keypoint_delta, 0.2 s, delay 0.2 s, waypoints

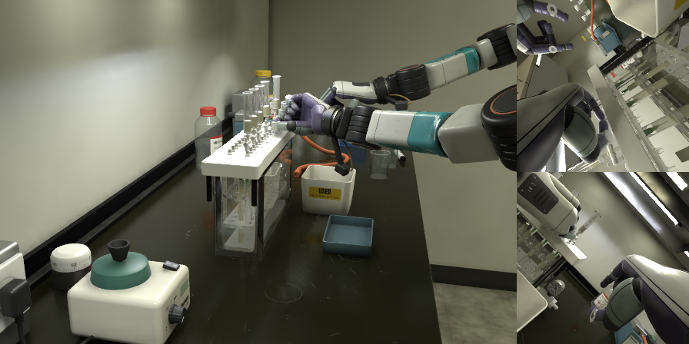R 158 260 1263, -58 80 15, -81 -59 2, 20, tips 15 20 122, 15 75 123, 6 36 87, -9 31 78, -18 32 70. L 23 232 1111, -100 4 7, -7 7 -100, 0, tips 18 -39 104, 20 -53 103, 7 -33 73, -8 -29 66, -17 -31 59. Camera 441, 0 29 96, 100 -1 0

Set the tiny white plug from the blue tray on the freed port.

R498499498497498501504503502t500500500i500501500m500500500r500500500l500500500 L500498498500501501500501501t501496498i501504498m500500500r500500499l501500500
